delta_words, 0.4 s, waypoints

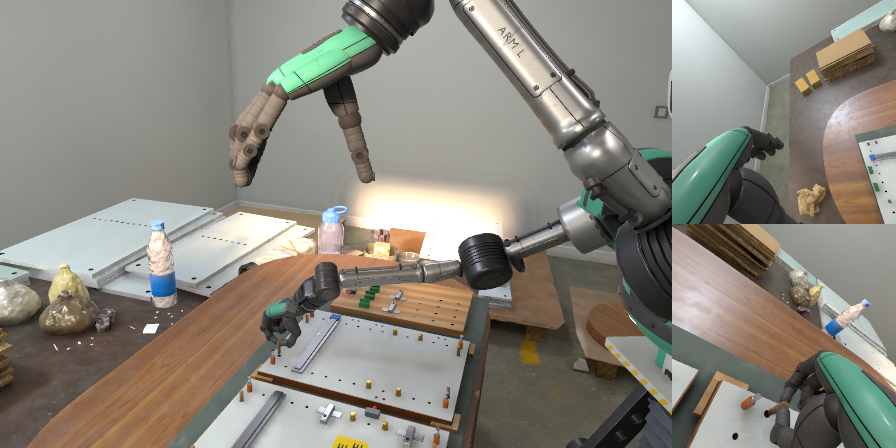R -116 650 1002, -6 100 4, -86 -7 51, 0, tips 18 36 106, 19 54 108, 7 44 65, -10 42 57, -21 42 52. L -26 117 487, 0 100 0, 100 0 4, 96, tips 15 12 123, 21 -106 124, 4 -106 125, -13 -107 122, -28 -104 102. Base. Camera 884, 1 33 94, 100 -2 0

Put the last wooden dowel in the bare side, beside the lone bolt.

R down 5 near 1 tipnear 1 tipleft 1t501504499i501496498m500500500r500500500l500500501 L right 0 B500500500
